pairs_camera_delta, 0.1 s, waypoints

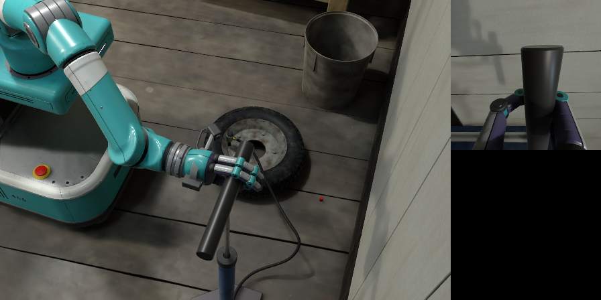R 51 58 893, 94 29 -17, 3 -56 -83, 0, tips 0 7 116, 10 7 123, -10 7 123. Camera 1482, 0 -57 -82

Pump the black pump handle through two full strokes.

position x=+1 y=+13 z=+19 rotation rx=-0.1 ry=+1.1 rz=-1.5 grip=+1 thumb thumb_x=+0 thumb_y=-7 thumb_z=+3 index index_x=+0 index_y=-5 index_z=-1 middle middle_x=+0 middle_y=-6 middle_z=-1
